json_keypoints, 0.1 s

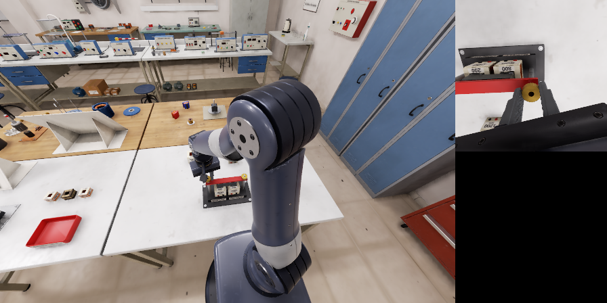R 391 180 167, 0 0 -100, -24 97 0, 27. Base. Head -8 48. Camera 19 143 750, 66 -9 -74, -14 -99 0
{"arm": {"points": [390.9, 180.4, 287.1, 396.3, 157.3, 167.1, 384.8, 203.1, 167.1]}, "base": [0.0, 0.0, 0.000], "head": [-0.139, 0.836]}

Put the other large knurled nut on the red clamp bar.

{"arm": {"points": [391.2, 180.2, 284.6, 393.3, 170.2, 164.6, 388.4, 189.8, 164.6]}, "base": [0.0, 0.1, 0.001]}
